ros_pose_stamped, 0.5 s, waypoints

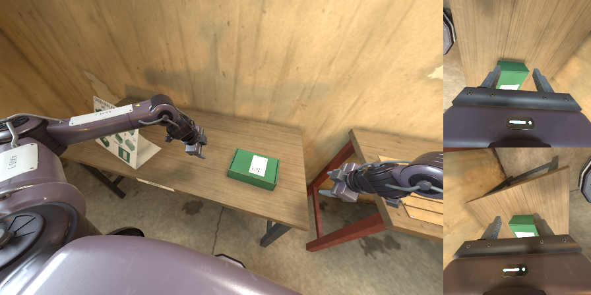R 513 -253 212, 42 14 -89, -89 25 -38, 70. L 513 249 213, 42 -14 -90, 89 26 38, 70. Base. Head 20 48. Camera 127 25 710, 63 23 -74, 34 -94 0
right_pose: {position: {x: 0.5132, y: -0.2529, z: 0.2124}, orientation: {x: -0.606, y: 0.762, z: -0.078, w: 0.216}}
right_gripper: {position: 0.0698}
left_pose: {position: {x: 0.5135, y: 0.2490, z: 0.2129}, orientation: {x: 0.605, y: 0.763, z: 0.077, w: 0.213}}
left_gripper: {position: 0.0697}
base: {forward: 0.0000, left: 0.0000, turn_left: 0.000}
head: {pan: 0.348, tilt: 0.837}

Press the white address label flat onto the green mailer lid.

right_pose: {position: {x: 0.5151, y: -0.2513, z: 0.2111}, orientation: {x: -0.607, y: 0.762, z: -0.078, w: 0.213}}
right_gripper: {position: 0.0693}
left_pose: {position: {x: 0.5144, y: 0.2508, z: 0.2115}, orientation: {x: 0.606, y: 0.763, z: 0.076, w: 0.213}}
